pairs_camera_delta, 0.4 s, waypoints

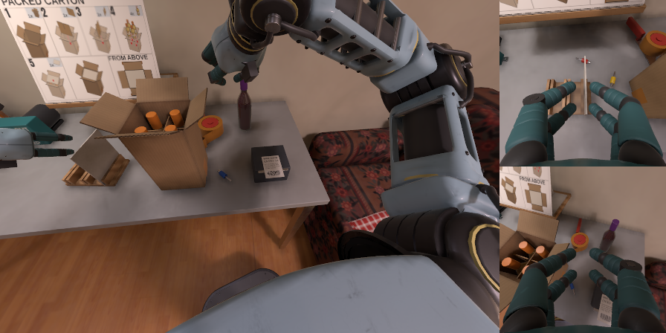R -48 -207 358, -33 -15 93, 90 -34 27, 18, tips 18 -17 131, 19 17 131, -19 17 131, -19 -17 131. L -509 -58 447, 2 -12 99, 100 3 -2, 18, tips 18 17 131, 19 -17 131, -19 -17 131, -19 17 131. Base. Head -23 52. Camera 509, 0 -62 -79

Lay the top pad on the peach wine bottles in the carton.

R: position x=+0 y=+0 z=+0 grip=+1 thumb thumb_x=+0 thumb_y=+0 thumb_z=+0 index index_x=+0 index_y=+0 index_z=+0 middle middle_x=+0 middle_y=+0 middle_z=+0 ring ring_x=+0 ring_y=+0 ring_z=+0 | L: position x=+6 y=+3 z=+26 rotation rx=+0.0 ry=-0.3 rz=-1.3 grip=+1 thumb thumb_x=+0 thumb_y=+0 thumb_z=+0 index index_x=+0 index_y=+0 index_z=+0 middle middle_x=+0 middle_y=-1 middle_z=+0 ring ring_x=+0 ring_y=+0 ring_z=+0 | base forward=+0 left=+0 turn_left=+0.0
